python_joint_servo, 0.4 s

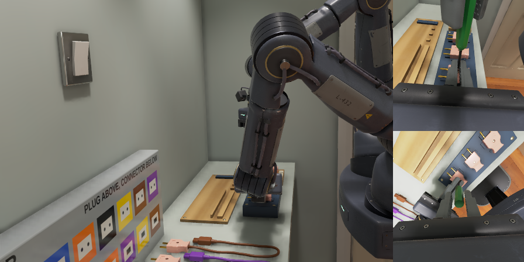R joints -76 46 -56 104 22 58 57, 378 1 161, 0 0 -100, -68 -73 0, 24. L joints 18 49 13 120 67 40 19, 377 4 67, 2 -92 -40, -100 -2 0, 4. Torso joints 514. Base. Camera 269 1054 417, 25 -95 -18, -97 -25 -5
right.servo_j([-1.332, 0.794, -0.974, 1.821, 0.376, 1.014, 0.995])
right.gripper.move(0.024)
left.servo_j([0.316, 0.862, 0.233, 2.099, 1.164, 0.694, 0.327])
left.gripper.move(0.004)
torso.move(0.514)
base.move(0.000, 0.000, 0.000)

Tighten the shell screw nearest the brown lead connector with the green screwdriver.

right.servo_j([-1.167, 0.669, -0.708, 1.823, 0.139, 0.965, 0.227])
left.servo_j([0.315, 0.863, 0.233, 2.099, 1.164, 0.691, 0.326])
left.gripper.move(0.006)
